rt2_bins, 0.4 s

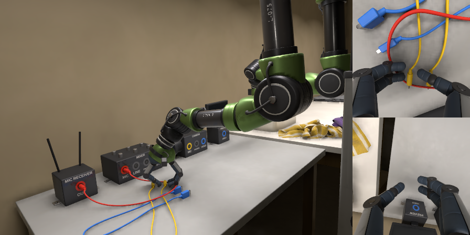R 400 -330 152, 0 0 -100, -34 94 0, 27, tips 0 -23 146, 12 21 146, -12 21 146. L 410 287 7, 0 0 -100, 63 77 0, 20, tips 0 19 129, 12 -18 130, -12 -18 130. Base. Camera -209 768 385, 73 -66 -18, -68 -73 -7

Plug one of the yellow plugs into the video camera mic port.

0 128 128 128 128 128 128 200 128 128 128 128 128 128 128 128 128 132 123 123 128 128 128 213 128 128 128 128 128 128 128 128 128 128 128 128
